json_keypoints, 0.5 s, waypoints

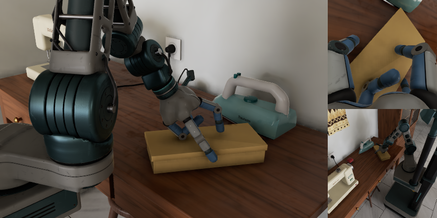R 498 -110 47, 45 -30 -84, -55 -84 0, 148, tips 0 -81 158, 52 0 157, 0 86 159, 23 0 99. Camera -127 -642 488, 62 67 -40, 73 -68 -1
{"arm": {"points": [443.8, -74.2, 147.5, 544.2, -39.7, 46.7, 452.5, -180.2, 46.9], "thumb": [0.0, -81.1, 157.7], "index": [51.8, 0.0, 157.1], "middle": [0.0, 85.6, 158.5], "ring": [23.4, 0.0, 98.5]}}

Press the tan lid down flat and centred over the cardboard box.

{"arm": {"points": [443.1, -74.7, 191.9, 544.4, -39.0, 91.1, 451.0, -182.0, 91.3], "thumb": [0.0, -81.3, 157.8], "index": [51.8, 0.0, 157.0], "middle": [0.0, 89.1, 158.6], "ring": [24.0, 0.0, 98.0]}}
